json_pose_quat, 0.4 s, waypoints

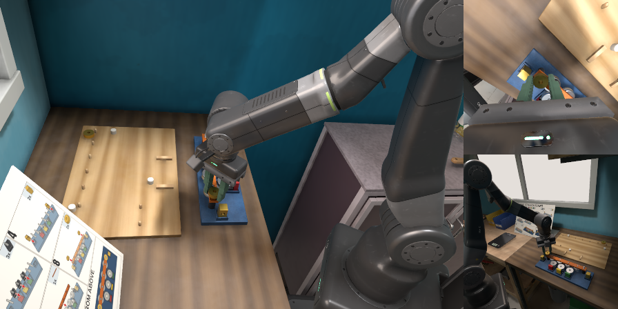R 482 25 924, 0 0 -100, 97 -23 0, 29. Base. Camera 335 555 1509, 18 -75 -64, -92 -36 17
{"arm": {"position": [0.482, 0.025, 0.924], "rotation": [0.000, 0.783, 0.622, -0.001], "gripper": 0.029}, "base": [0.000, 0.000, 0.000]}

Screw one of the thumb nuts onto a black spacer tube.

{"arm": {"position": [0.483, 0.025, 0.924], "rotation": [0.000, 0.973, 0.231, -0.001], "gripper": 0.000}}
